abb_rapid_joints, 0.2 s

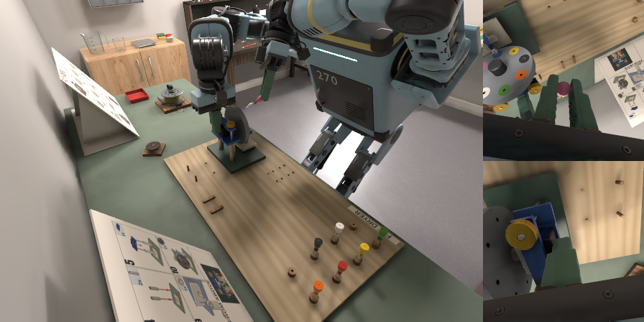R joints 130 10 -98 69 -78 88 -33, 587 -37 135, 1 0 -100, 100 1 1, 0. L joints 153 11 -102 108 92 -94 61, 477 42 235, 48 27 -83, 39 79 48, 14. Torso joints 382. Base. Camera 856 522 522, -41 -65 -64, -83 55 -3
T_ROB_R: MoveAbsJ [130.1,10.1,-97.8,68.5,-77.8,88.5,-33.1], vmax, fine, tool0;
T_ROB_R: g_MoveTo 0.0;
T_ROB_L: MoveAbsJ [153.0,11.3,-101.9,107.9,92.1,-93.8,60.7], vmax, fine, tool0;
T_ROB_L: g_MoveTo 14.4;
Set_torso [381.8];
Set_base [0.0,0.0,0.0];

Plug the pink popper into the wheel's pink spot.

T_ROB_R: MoveAbsJ [130.1,10.2,-97.8,68.7,-77.7,88.5,-33.0], vmax, fine, tool0;
T_ROB_L: MoveAbsJ [152.7,4.9,-100.5,110.2,89.4,-90.5,79.9], vmax, fine, tool0;
T_ROB_L: g_MoveTo 0.4;
Set_base [-0.1,0.0,0.0];
